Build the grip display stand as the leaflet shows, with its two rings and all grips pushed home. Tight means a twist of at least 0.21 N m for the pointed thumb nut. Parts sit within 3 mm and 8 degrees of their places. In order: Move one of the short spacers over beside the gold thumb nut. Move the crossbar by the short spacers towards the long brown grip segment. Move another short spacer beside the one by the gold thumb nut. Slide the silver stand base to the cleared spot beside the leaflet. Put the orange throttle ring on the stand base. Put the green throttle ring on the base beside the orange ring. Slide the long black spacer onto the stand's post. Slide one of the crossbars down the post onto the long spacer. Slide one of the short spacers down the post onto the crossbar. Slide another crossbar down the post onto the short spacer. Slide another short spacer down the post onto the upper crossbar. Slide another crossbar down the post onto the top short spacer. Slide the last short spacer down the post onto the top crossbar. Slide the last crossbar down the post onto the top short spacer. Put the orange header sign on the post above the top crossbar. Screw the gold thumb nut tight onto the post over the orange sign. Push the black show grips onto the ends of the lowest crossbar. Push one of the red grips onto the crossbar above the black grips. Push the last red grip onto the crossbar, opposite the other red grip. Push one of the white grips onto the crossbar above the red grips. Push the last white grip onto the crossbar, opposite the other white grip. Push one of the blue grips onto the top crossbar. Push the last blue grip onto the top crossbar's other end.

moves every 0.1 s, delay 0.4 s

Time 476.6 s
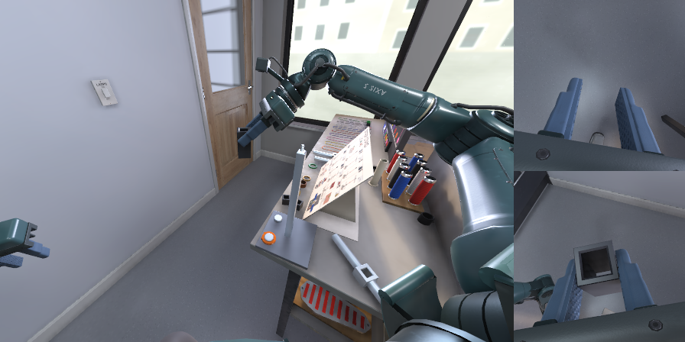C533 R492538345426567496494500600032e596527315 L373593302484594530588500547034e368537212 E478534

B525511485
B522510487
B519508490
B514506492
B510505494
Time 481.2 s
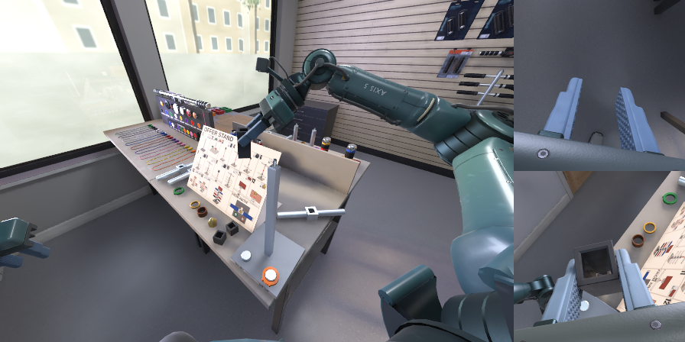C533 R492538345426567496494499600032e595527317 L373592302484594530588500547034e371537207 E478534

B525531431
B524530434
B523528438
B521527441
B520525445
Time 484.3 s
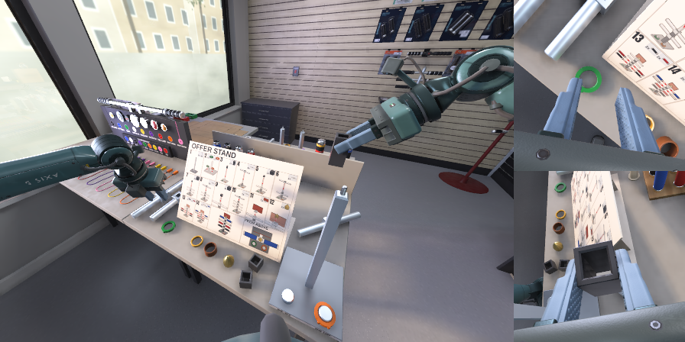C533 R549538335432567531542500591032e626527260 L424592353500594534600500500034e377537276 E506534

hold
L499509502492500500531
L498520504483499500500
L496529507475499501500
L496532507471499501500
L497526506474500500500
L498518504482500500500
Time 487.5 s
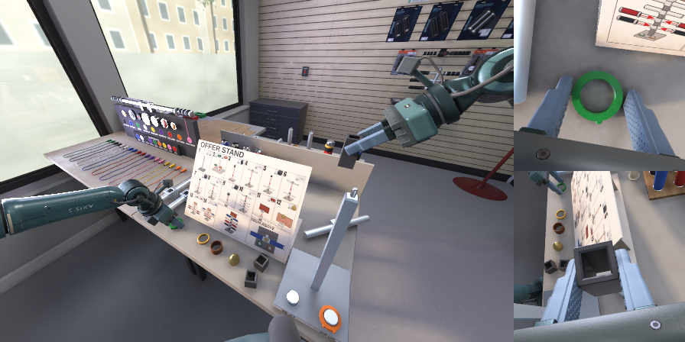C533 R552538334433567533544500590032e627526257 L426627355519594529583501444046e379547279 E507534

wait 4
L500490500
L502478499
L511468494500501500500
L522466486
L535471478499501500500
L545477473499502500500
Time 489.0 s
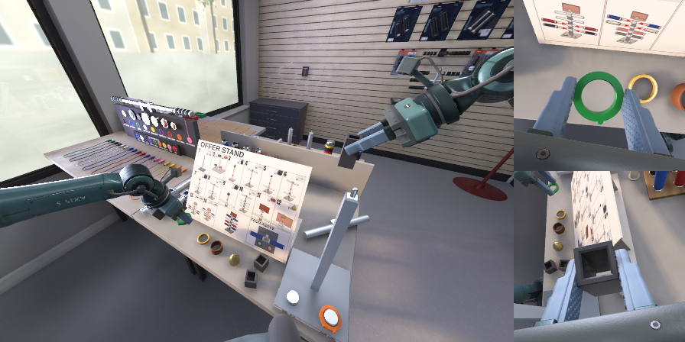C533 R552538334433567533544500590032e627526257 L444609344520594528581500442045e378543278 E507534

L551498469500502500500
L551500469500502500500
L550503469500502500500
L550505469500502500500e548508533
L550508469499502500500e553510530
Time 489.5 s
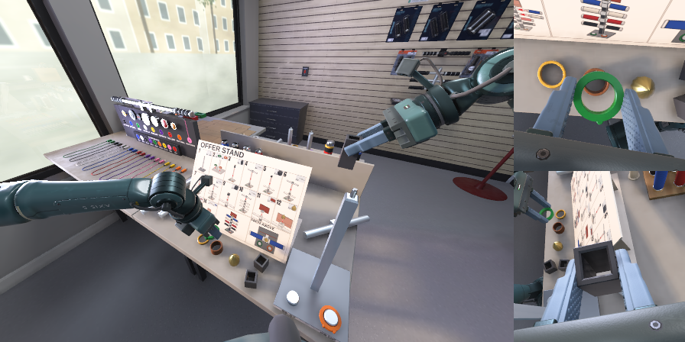C533 R552538334433567533544500590032e627527257 L471604327521594527579500439045e387542290 E507534

L550511469499502500500e556512526
L549514470500502499500e559516519
L548516471500502499500e558518513
L544516473500502500500e556518507
L533512480e542512503
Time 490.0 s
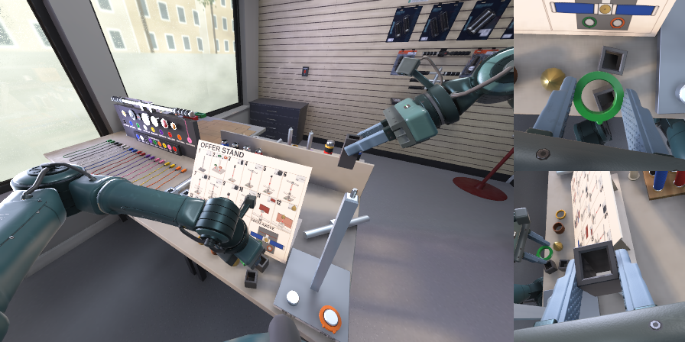C533 R552538334433567533544500590032e627527257 L500607309521594526577500436045e411547308 E507534

L522508487
L510504493500501499500
L503501497
hold
hold
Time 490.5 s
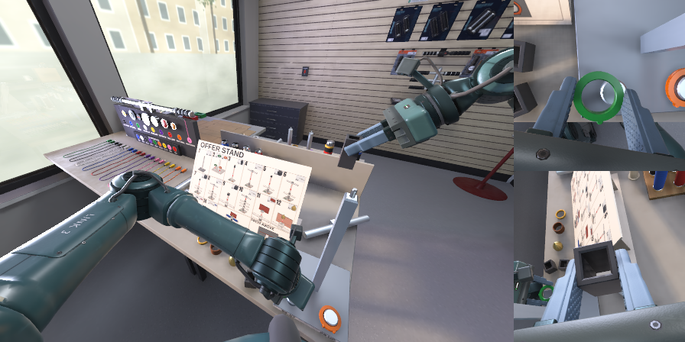C533 R552538334433567533544500590032e627527257 L522614295522594525575500434045e441555314 E507534

L502506499
L505512497
L504515497499500501500
L502514499
L500513500
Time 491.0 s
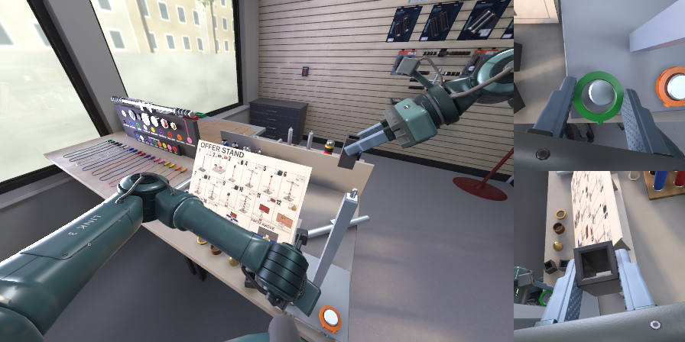C533 R552538334433567533544500590032e627527257 L524615294523594525574500433045e444556314 E507534

L500512500
L500509500
hold
hold
R503495494 L500501501500500500517
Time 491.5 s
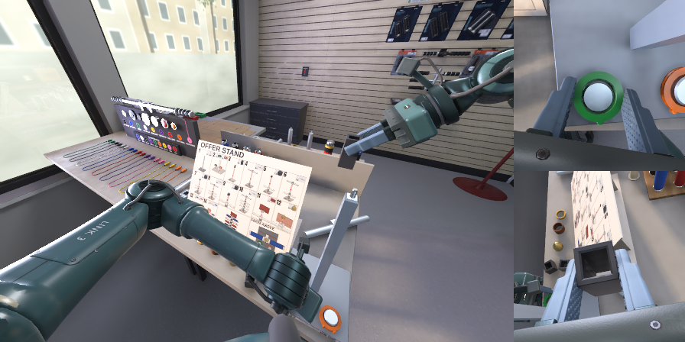C533 R552538334433567533544500590032e627527257 L525622293522594524574500433045e446560313 E507534

R506490487 L500500501
R511483478
R514479471 L499497500
R514476468500501500500 L497488497
R513478470499501500500 L492478497
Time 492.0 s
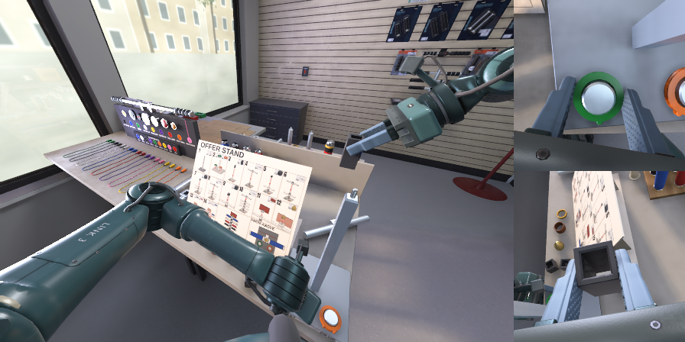C533 R553537332433567533544500590032e628526256 L525624293522594525574500433050e446562313 E507534

R510484477 L481473509501499499500
R506490486 L470471523503498498500
R502495494 L463473533503497497500e448476497
L460476538503497497500e442477491
L459477539503498497500e442480484
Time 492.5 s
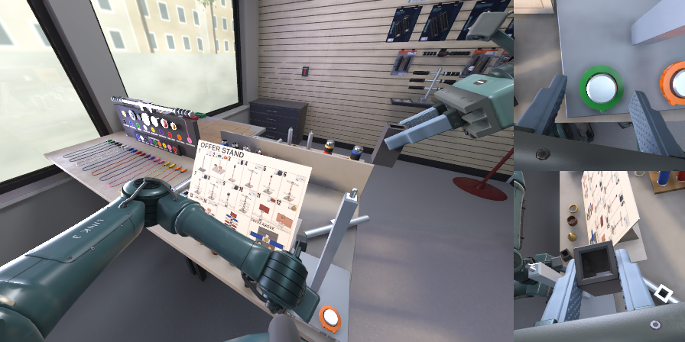C533 R560526317434567534545500589032e632526245 L522617293523594525574500433062e444559313 E507534

L458477540504498497496e443482478
L458476541504497497500e446483474
L459477540504497497500e454486472
L459476541504497497500e458488470
L458476541504497497500e464489470
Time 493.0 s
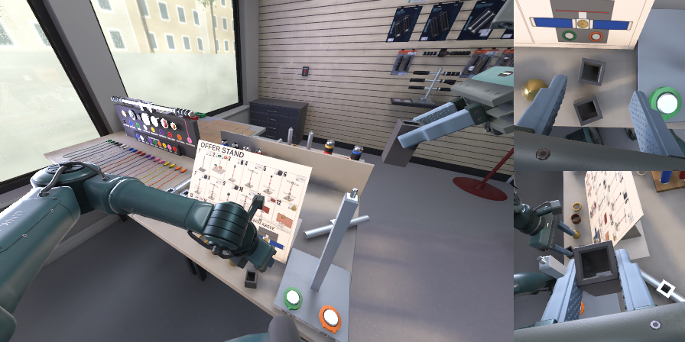C533 R561524314434567533545500589032e632526242 L501603313527591532578499437062e416548310 E507534

L458477541504498497500e471492473
L459477541504498498500e475494473
L459476540504497498500e483494479
L459476540504497497500e485496481
L458476541504498497500e489497485
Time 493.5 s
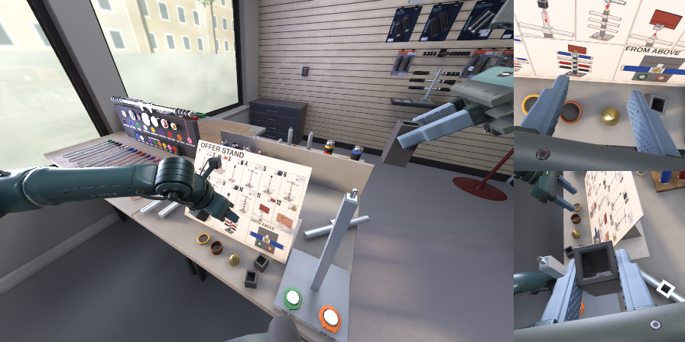C533 R561524314434567533545500589032e632526242 L478590336530587540581499441058e391540295 E507534

L458477541505498498500e493496489
L458477541505497498500
L458477542504497497500
L457482543504497497500
L457492542505497498500
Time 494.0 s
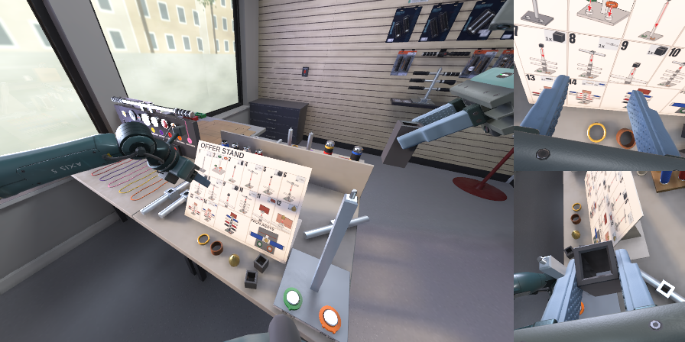C533 R561524314434567533545500589032e632526242 L455577358532582547583499445058e381538283 E507534

L462512538506497498500
L468532533505497497500
L478549523505497497500
L489558512505497498500
L496561505505497498500
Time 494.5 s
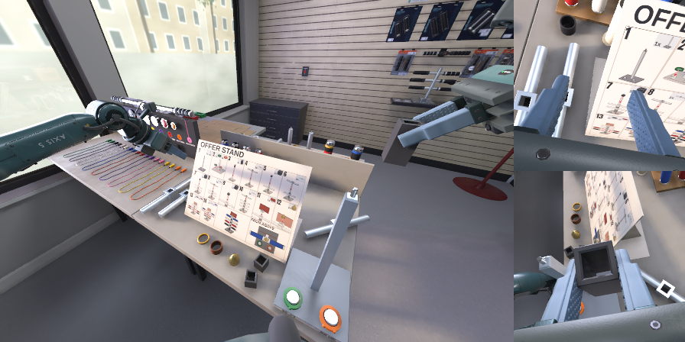C533 R561524314434567533545500589032e632526242 L431568381533576556586499449058e381536283 E507534

L499557502504498498500e502516500
L500544501503498499500
L501529500502498499500
L501515499
hold
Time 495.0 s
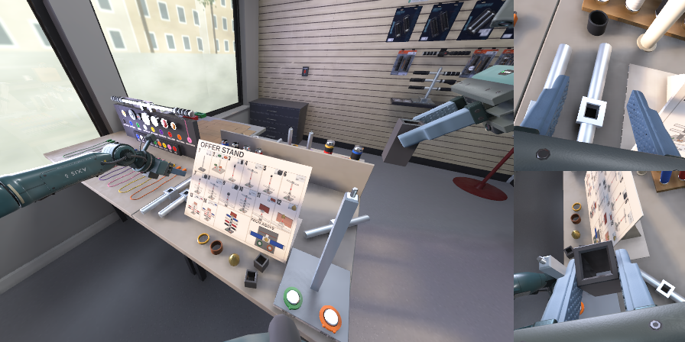C533 R561524314434567533545500589032e632526242 L423596390534569564589499454058e382546284 E507534

hold
R492499494 L503507501501503500500
R482499488 L507516502501505500500
R474499483 L507526502500505500500
R469499479 L504531502500503501500
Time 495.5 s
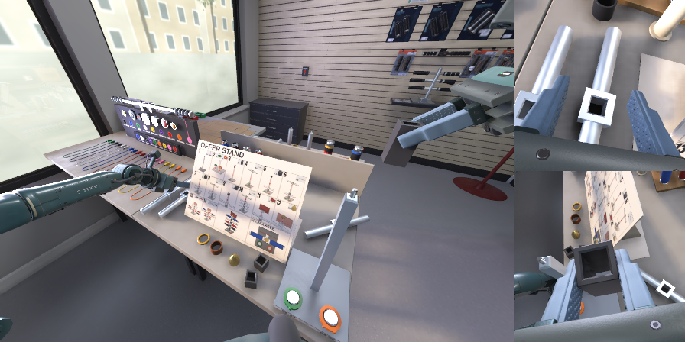C533 R561524314434567533545500589032e632526242 L423607390534567566589500455058e383550284 E507534

R467499477 L502528501
R468500478e498491502 L501521501
R475502483 L500516500
R483505488 L500512500500500500460
R491509494 L500507500500500500460
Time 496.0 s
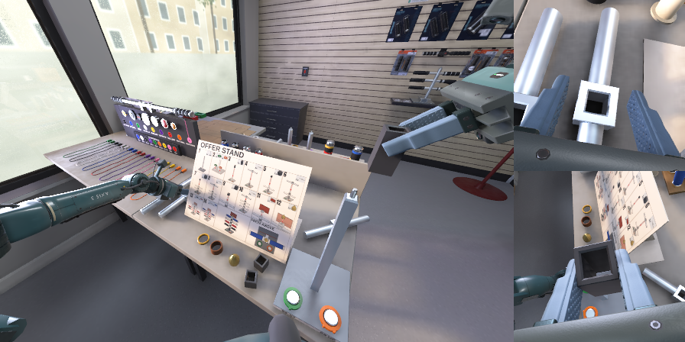C533 R549524306434567534545500589032e632525242 L426619391537567564586501449058e386556287 E507534

R497512497 L500502500500500500460
R500513499 L500500500500500500460
R501514500 L500500500500500500490
R500513500 L500500500500500500490
R500511500 L500500500500500500490
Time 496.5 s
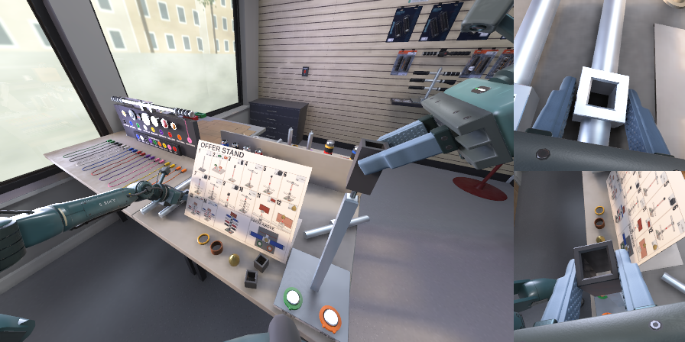C533 R538527300434567534545500589032e631522244 L426626391537567564586501449041e389561288 E507534

R500507500
R500503499
hold
hold
hold
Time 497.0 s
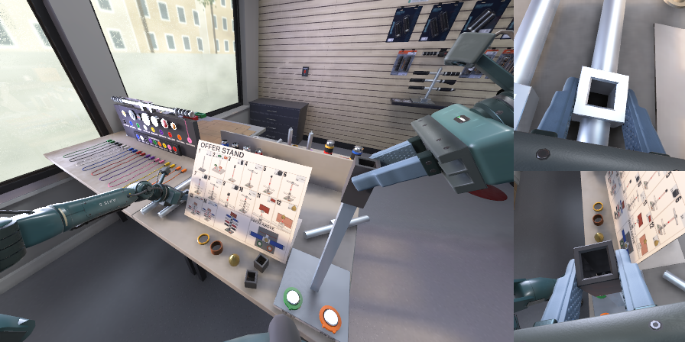C533 R539534300434567534545500589032e632525242 L426626391537567564586501449040e389561288 E507534

hold
R500511499
R500523499
R500536499
R500546498
R500551498
R501552498499499500500
R501551497e502512492
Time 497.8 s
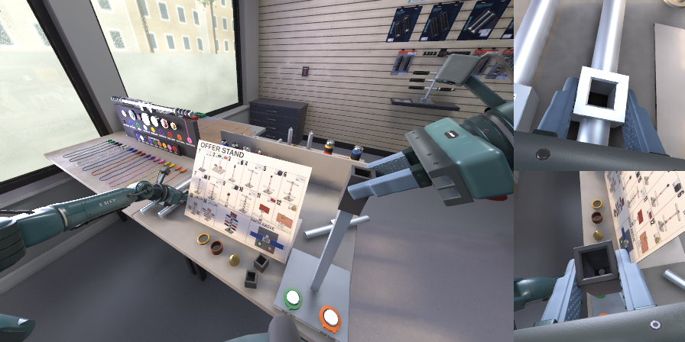C533 R538539300434567534545499589032e633527241 L426626391537567564586501449040e389561288 E507534

R501551497e501510495
R501552497e501511499
R500552497
R500552496
R500551496
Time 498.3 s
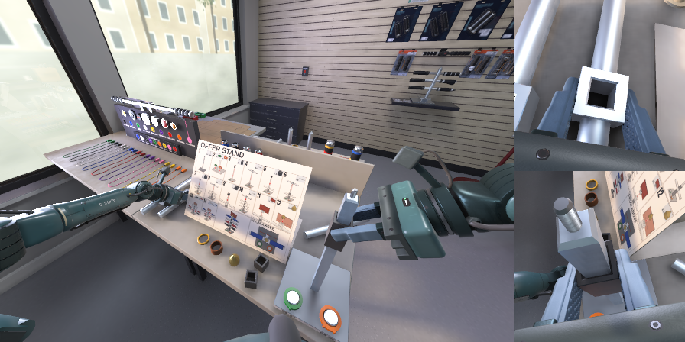C533 R538565300433566534545499589032e635536236 L426626391537567564586501449040e389561288 E507534

R500550496
R500547495
R500537495
R500526495e498505507
R500518495
